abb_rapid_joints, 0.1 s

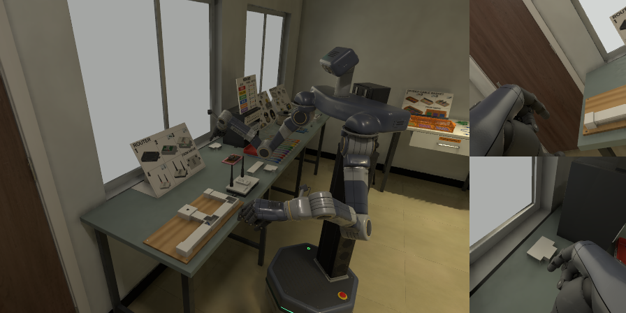R joints 44 42 -11 78 -28 -91 92, 466 -628 906, 42 -25 -87, -55 -84 -3, 44, tips 15 6 124, 15 87 126, 6 43 74, -10 40 66, -22 39 60. L joints 64 38 -33 93 73 -72 -36, 548 342 977, 45 -30 -84, -79 32 -53, 32, tips 15 -14 125, 15 -79 125, 6 -43 74, -10 -40 66, -21 -39 60. Torso joints 534. Base. Camera 796 1005 1530, -25 -87 -41, -96 27 3
T_ROB_R: MoveAbsJ [43.9,42.2,-10.6,77.8,-28.0,-90.8,91.6], vmax, fine, tool0;
T_ROB_R: g_MoveTo 44.3;
T_ROB_R: Set_thumb [15.0,6.0,124.4];
T_ROB_R: Set_index [14.5,87.4,125.8];
T_ROB_R: Set_middle [6.2,43.4,73.8];
T_ROB_R: Set_ring [-10.0,40.2,65.9];
T_ROB_R: Set_little [-21.6,38.6,60.1];
T_ROB_L: MoveAbsJ [63.7,38.4,-33.2,92.8,72.8,-72.3,-36.2], vmax, fine, tool0;
T_ROB_L: g_MoveTo 32.3;
T_ROB_L: Set_thumb [14.8,-14.0,124.6];
T_ROB_L: Set_index [14.8,-79.1,125.4];
T_ROB_L: Set_middle [6.4,-43.4,74.2];
T_ROB_L: Set_ring [-9.8,-39.9,66.1];
T_ROB_L: Set_little [-21.1,-38.7,59.8];
Set_torso [533.8];
Set_base [0.0,0.0,0.0];

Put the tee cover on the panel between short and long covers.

T_ROB_R: MoveAbsJ [46.8,44.7,-9.4,69.7,-30.6,-86.9,95.4], vmax, fine, tool0;
T_ROB_R: Set_thumb [14.7,5.9,124.3];
T_ROB_R: Set_index [14.6,88.1,125.5];
T_ROB_R: Set_middle [6.2,43.4,73.9];
T_ROB_R: Set_ring [-10.1,40.1,65.8];
T_ROB_R: Set_little [-21.3,38.6,60.0];
T_ROB_L: g_MoveTo 32.4;
T_ROB_L: Set_thumb [14.6,-13.8,124.6];
T_ROB_L: Set_index [14.8,-79.2,125.3];
T_ROB_L: Set_middle [6.3,-43.2,73.9];
T_ROB_L: Set_ring [-9.9,-39.9,65.9];
T_ROB_L: Set_little [-20.8,-38.6,59.8];
